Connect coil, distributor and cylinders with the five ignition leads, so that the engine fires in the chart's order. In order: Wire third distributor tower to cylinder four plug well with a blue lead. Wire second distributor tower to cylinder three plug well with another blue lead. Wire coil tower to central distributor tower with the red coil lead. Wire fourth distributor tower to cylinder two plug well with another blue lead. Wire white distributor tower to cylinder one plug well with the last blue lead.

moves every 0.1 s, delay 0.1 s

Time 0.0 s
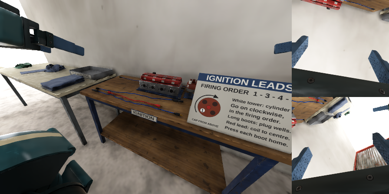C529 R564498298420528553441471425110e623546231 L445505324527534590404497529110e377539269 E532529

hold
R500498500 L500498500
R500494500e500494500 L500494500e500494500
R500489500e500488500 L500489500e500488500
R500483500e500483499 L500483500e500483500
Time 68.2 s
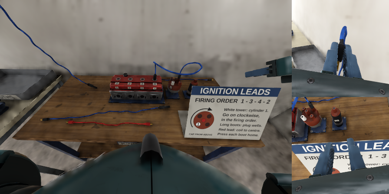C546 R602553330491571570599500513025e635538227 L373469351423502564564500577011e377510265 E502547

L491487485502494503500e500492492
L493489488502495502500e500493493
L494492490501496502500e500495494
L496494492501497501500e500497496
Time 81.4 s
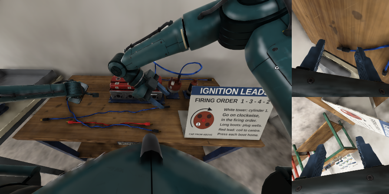C546 R519579315573566485542473586055e541510303 L398610360461572557461543419055e376536275 E502547

R493535498494500502500 L464503514496515511500e493505489
R495535498494500502500 L460505515496515511500e494506490
R495535498494500502500 L457508516496515511500
R495535499494500502500 L457510517496514511500
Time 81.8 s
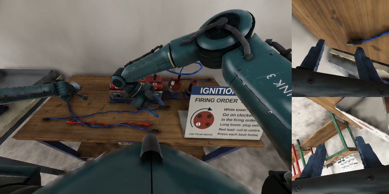C546 R516594314572566478543482589055e538522306 L382611366463569562437530428055e374538272 E502547

R494535499494500502500 L459512517496514511500
R494535498494500502500 L459513516496515512500
R494535498494500501500 L459513515496515512500e505510508
R495533498494500501500e495537499 L462513515497514512500e506513510
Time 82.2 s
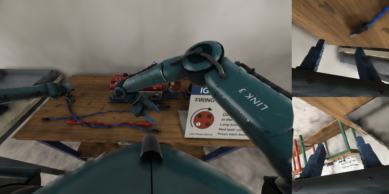C546 R514609313570566472544492589055e534535306 L364617373465567566420514442055e375540274 E502547

R495531498494500502500 L465513514497512511500e508514511
R497524499496500502500 L474509511498509508500
R498515500498499501500 L483505507499506505500
R499507499 L492503503
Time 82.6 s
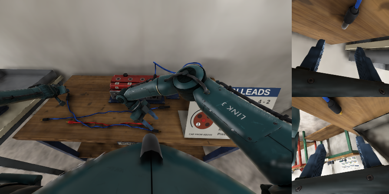C546 R512621313569564467544499590055e532547305 L350622378467564569410501456055e378545279 E502547

hold
R500500500500500500500 L501500501500500500500
hold
hold
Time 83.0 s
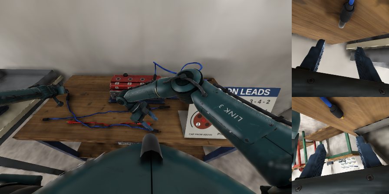C546 R512622313569564467544500590055e532547305 L349622379467564569410500457055e379545279 E502547

R501504500500498500477 L500503501500500500481
R503508499500494500500e501507500 L499508502500501500500
R505515499499489500500e503512499 L498514503
R507520499499485500500e501514499 L498519504500501500500
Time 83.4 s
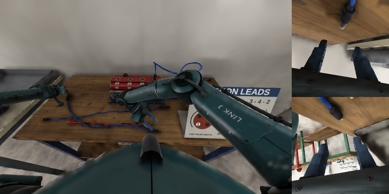C546 R513624312571564471538500593037e533550305 L349625380468564570409500458038e380547281 E502547

R508524499500482500500e501514498 L498522505500502500500
R507525499500482500500e503516497 L497523504
R505522499500489500500e504519496 L498520503500501500500
R502518499e503520496 L500518501
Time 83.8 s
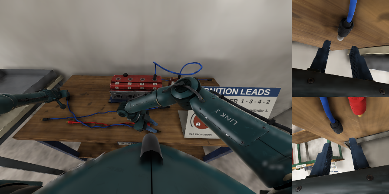C546 R516634312576564488515501599032e534557303 L348634381469564570408500460036e386555286 E502547

R501515500e501516496 L500515501
R500514500 L500514500
R499511500 L500509501
R500507500 L500506500
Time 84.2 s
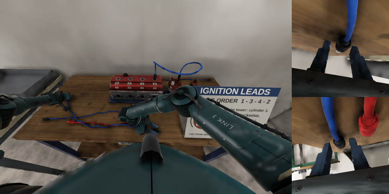C546 R516640312576564489514501599032e533562302 L348641381469564570408500460036e389560288 E502547

R500505500
L500502501
hold
hold
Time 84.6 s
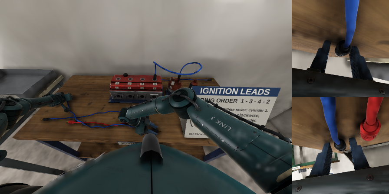C546 R516640312577563489514501599032e533563302 L348641382469564570408500460036e390560289 E502547

L499504500
L499507501
hold
hold
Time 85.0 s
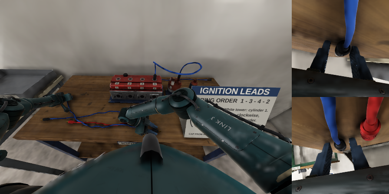C546 R516641313576564489514500599032e532563302 L348642382470564571408501460036e391561290 E502547

hold
R500503500 L499505500
R500501500500500501468 L500502500499500501464
hold
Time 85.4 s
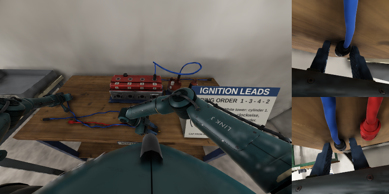C546 R516640312576564489514501599032e533562302 L348641382470564571408501460036e390560289 E502547

L498502500
hold
hold
hold
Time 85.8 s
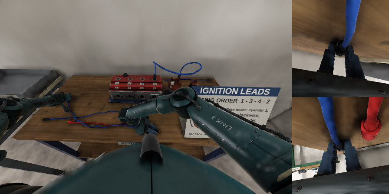C546 R516640312576564489514501599013e533562302 L348641382470564571408500460015e390560289 E502547

R500500501501500500500 L498501499
R499497502503501500500 L498498497500498498500
R497491502505502500500 L499493496501497495500
R494482501509504501500 L503483495502495491500
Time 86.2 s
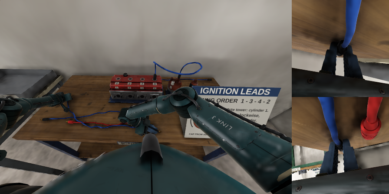C546 R516639312576564490515498599011e534561302 L348641381470565570409502459013e388558287 E502547

R493476501513506501500 L505476493503493487500
R492471503516507500500 L506472491504492485500
R491470504517507500500e499476504 L507472490504492484500
R493470507517507501500e499475504 L511472490504492483500e481474479
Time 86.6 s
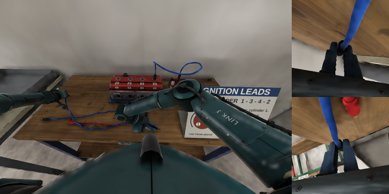C546 R512629313575566497523478595011e534552305 L350630378475566571416521451013e380546281 E502547

R496471510516507501500 L516473490504492483500e481484473
R500473513516507501500 L521475490503492483500e481494468
R501475515516507501500 L525475491503492483500e485495470
R503480515517508502500 L528477490503491484500e488496475
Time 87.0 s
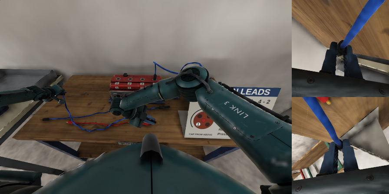C546 R511616318574567506533457584011e536542307 L357618374483568572430543443013e373541269 E502547

R504483515517508503500 L529479491503491484500e491496479
R505486516516507504500 L532481491502491483500
R506485518515507504500 L536481490501491483500
R507485519515508504500 L539481490501491484500
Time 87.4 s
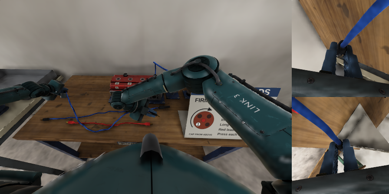C546 R513610324572568514544440567011e540536308 L370609370490569572451560436013e369540261 E502547

R508485520516508505500 L541481490500491484500
R508485521516508506500 L541482490500491483500
R509485522515507506500 L541482490500491483500
R509486522515507506500 L541483492499491484500
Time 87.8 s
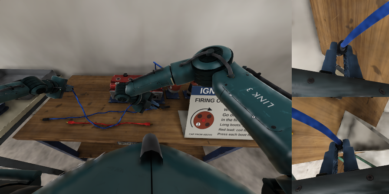C546 R516604332569569521554431549011e544532308 L385602366496570571473568432013e368539257 E502547

R509487522515508507500 L541484493499491484500
R509488522515508507500 L542485495499491484500
R509488522514508507500e511490500 L541486496498490484500
R509489522514508508500e513488499 L542486498497490484500
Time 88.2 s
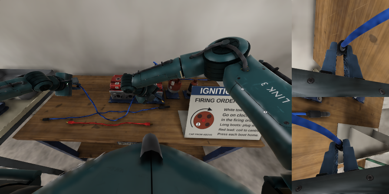C546 R520598342565570529567429523011e551527309 L405594362504571570502570429013e369539259 E502547

R510489522514508509500 L541487499497490484500e504496516
R509490522513508509500 L540489501497490484500e506496517
R508491522513509509500 L541489503497490484500e508496520
R509492523513509509500 L541491504497491485500e510496523
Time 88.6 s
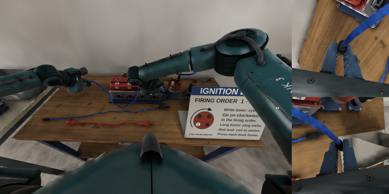C546 R524593352560572535577436501011e556524309 L422589362510573568529563428013e371537266 E502547

R509492523513508510500 L541491505497490485500
R509493522512508510500 L540493507496490485500
R509494521512509510500 L540494508495490485500
R509495522512509511500 L540495510495490485500
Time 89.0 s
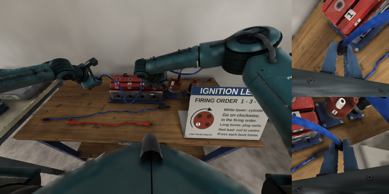C546 R528590362554573541584449479011e561523308 L440585364517574566552550430013e377537278 E502547

R508495522511508511500 L540496511495489485500
R509496521511509511500 L540496512495489486500e523499529
R509497520511509511500 L539496512495489486500e523499527
R508497519510509512500 L537496512494489486500e522502524
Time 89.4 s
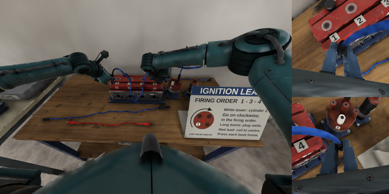C546 R532588371549574546586468460011e566524308 L457583369522575563571531437013e386536289 E502547

R507497519509509512500 L535498512494489486500e522504522
R508499519509509512500 L532499513494490487500e522503520
R510500520508508511500 L529501514494491489500e523502519
R514501525506506508500 L528503519496493492500
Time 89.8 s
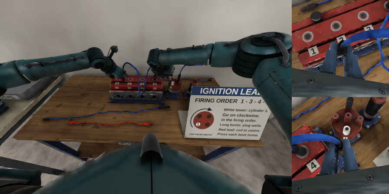C546 R535587379542576550583489446011e570526308 L471583374528576559584510447013e396538298 E502547

R518504530503503504500 L528506524498496495500
R520508531502502503500 L524511528499498497500
R519510528502501503500e496510502 L518512528499498497500
R515509520502501502500 L511510522499498498500
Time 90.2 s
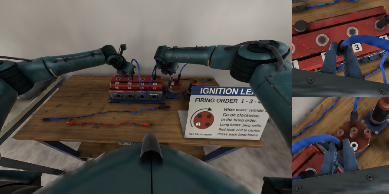C546 R543590391540576551580498441011e569531309 L482586385530576558588502452013e409541306 E502547

R509505512 L506506514
R504502505 L502503506
L500501502
hold
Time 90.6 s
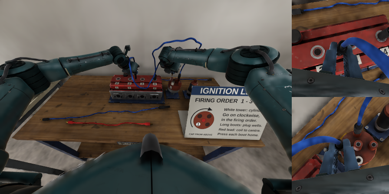C546 R547592396539576552580500440013e568533309 L485589390530576558589500453013e412542308 E502547

hold
hold
hold
L500500500500499500500
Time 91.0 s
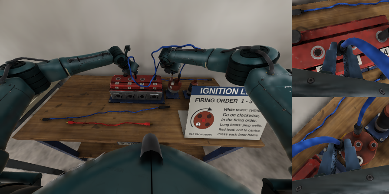C546 R547592396539576552580500440015e569533309 L485589390530576558588500453013e412542308 E502547

hold
R500500500500501500500
hold
hold
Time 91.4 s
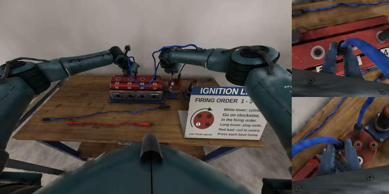C546 R547592396539576552580500440016e568533309 L485589390530576558589500454013e412542308 E502547

hold
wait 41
R500501501 L503500501
R501502501 L507500502
R501504502 L514501503
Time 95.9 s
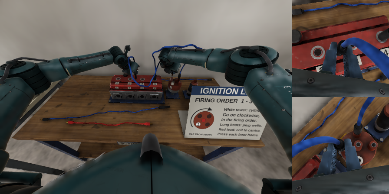C546 R547592396539576552580500440016e568533309 L486589390530576558589500454013e414542308 E502547

R503505503 L518502505
R503507503 L521502506
R503507503 L520502506
R501508502 L514504504
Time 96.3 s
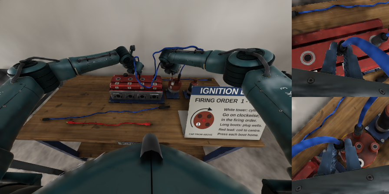C546 R548595397539576552580500440016e567535309 L493590392530576558589500454013e422543311 E502547

R501508501 L507507502
R500509501 L502509501e504502501
R500509500 L500509500e502501501
R500507500 L500507500
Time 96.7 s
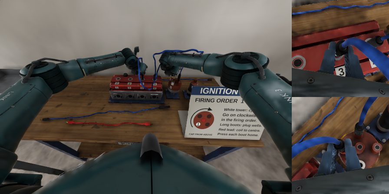C546 R548598398539576552580500440016e566537309 L496593393530576558589500454017e424544311 E502547

R500506500 L500505500
R500504500
hold
hold
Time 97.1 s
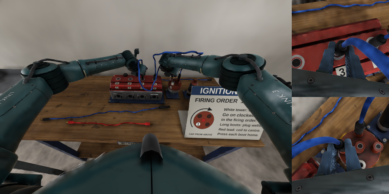C546 R548599398540576552580500440016e566538310 L496594393530576558589500454020e424545312 E502547

R500507500 L501508500
R500511500 L501516500
R500513500 L501521500500499500500
R499514500 L501523500499497500500
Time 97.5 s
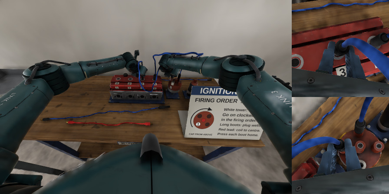C546 R548600398540575552580500439016e566539310 L496597394530576558589500454020e424547312 E502547

R499517501498502501500 L501526500499495500500
R499520501 L501532500498496501500
R499520501497498501500 L501533500497504501500
R499520501497493502500 L501532500496511502500
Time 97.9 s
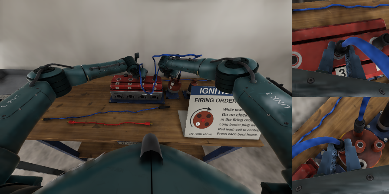C546 R548601400541574553579500438016e565541311 L496600395527574562591500459020e425549313 E502547

R499518501497498502500 L501526500496503502500e504506500
R499517501497505502500 L501523500497493501500e507503501
R499516501497504501500 L501522499497498502500
R499516501497499501500 L501521499497508502500
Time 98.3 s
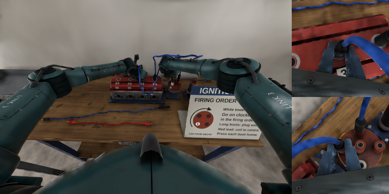C546 R548602399541575553579501438016e565541311 L496602395528574561591500458020e425549313 E502547

L501520499497503501500
L501519499497492501500
R500512500498499501500 L501514499497495502500
R500507500 L501509499497504502500
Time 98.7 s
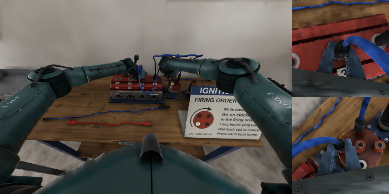C546 R548602399540575553579500439016e566541311 L496602395528574561591500459020e426549313 E502547

R499503501 L501504499
R499499500 L501500499
R500498500 L501499499
hold
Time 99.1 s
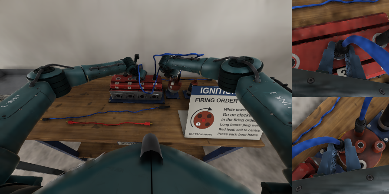C546 R548601398539576552580500440016e566540309 L496602393530576558589500455020e425548311 E502547

R499499500 L501500498
R499501500 L501501498
hold
hold
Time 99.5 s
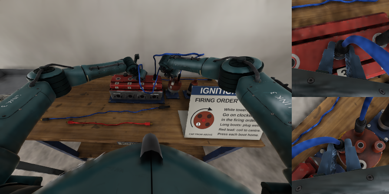C546 R548601398539576552580500440016e566540309 L496602393530576558589500455020e425549311 E502547

R499505500e498500500 L501506499
R499509500500501500500e494501500 L501510499
R499513500500506501500e486509502 L501514499500494500500
R499516500499510501500 L500518499499490500500
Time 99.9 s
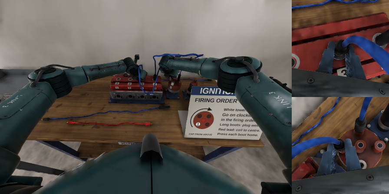C546 R548602399541575552579500438016e564541310 L496603394529575559590500456020e426549312 E502547

R499517501498502501500 L501519499498499501500
R499518501498489501500 L501519499497511502500
R499518501498483501500 L501519499497517502500
R499518500497485501500 L501519499497515501500
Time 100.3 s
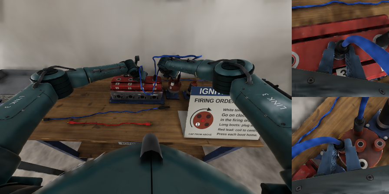C546 R548603399539575554581501441016e568541310 L496603395531574559588500453020e425550312 E502547

R500518500497497501500 L501518499497503501500e501502500
R500518500497509501500 L501518499497491502500
R500517501498516501500 L500518499498484502500
R499517500498515501500 L500518499497485502500
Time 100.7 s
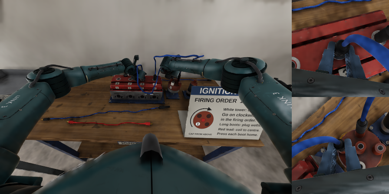C546 R548602399540575554580500440016e565542311 L496603395531574559589500454020e425549313 E502547

R499517500497503501500e491504500 L501518499497496502500
R499517500497492501500 L501517499496507502500
R499513500497492501500 L501513499496509502500
R499508500 L501508499
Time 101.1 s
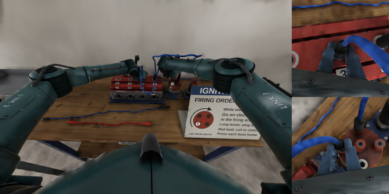C546 R548602399541574553579500438016e565540311 L496603395529574560590500456020e425549313 E502547

R499503500 L501503499
R499499500 L501499498
R499498500499499501500 L501498498
hold
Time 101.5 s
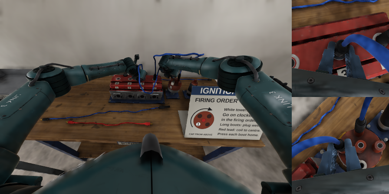C546 R548601398540576551580499439016e566539309 L496602393530575558589500454020e424548311 E502547

R499499500 L501499498
R499501500 L501500498
hold
hold
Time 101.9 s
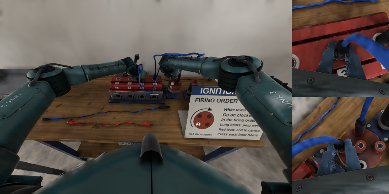C546 R548602398540576551580499440016e566539309 L496602393530576558589500454020e425548311 E502547

R499501500500500500510 L501501498499500500510
R499501500500500500509 L501501498499500500509
hold
hold
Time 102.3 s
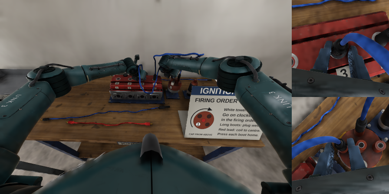C546 R548602398539576551580499440025e565540309 L497603393530576558589499454029e425548311 E502547

R500499498 L498498499
R498496496 L497495496
R495490492 L495489492
R491483488 L493484487e483487496
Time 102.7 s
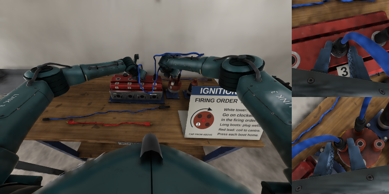C546 R547600396539576551580499440025e567538309 L496600391530576557589500454029e422547311 E502547

R489477481 L490479480
R489475472e517475495 L487477474
R489474463e520472493 L484477469
R490475456e521475492 L483478465
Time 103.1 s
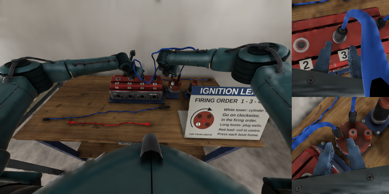C546 R542589385539576552580500440025e574528307 L490591381530576558589500454029e411540307 E502547

R491476452e522477490 L482478464
R493477450e519478490 L480480465
R495482448e517481490 L479484467499499500500
R497488446500501500500e517485490 L478489472499497500500
